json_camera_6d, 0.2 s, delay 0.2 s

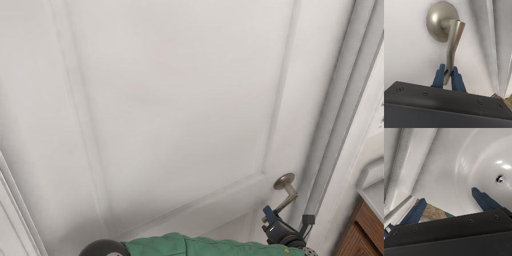R 618 139 1552, -1 58 81, 95 25 -17, 110. L 211 228 1624, -26 -48 84, 70 51 51, 17. Camera 2328, 1 -58 -81
{"right": {"position": [0.618, 0.139, 1.552], "rotation": [0.301, -0.773, 0.558, 0.954, 0.248, -0.171], "gripper": 0.110}, "left": {"position": [0.211, 0.228, 1.624], "rotation": [0.672, -0.711, -0.207, 0.695, 0.509, 0.507], "gripper": 0.017}}

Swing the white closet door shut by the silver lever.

{"right": {"position": [0.618, 0.140, 1.551], "rotation": [0.300, -0.775, 0.556, 0.954, 0.248, -0.170], "gripper": 0.110}, "left": {"position": [0.199, 0.224, 1.602], "rotation": [0.784, -0.619, 0.040, 0.498, 0.667, 0.553], "gripper": 0.000}}
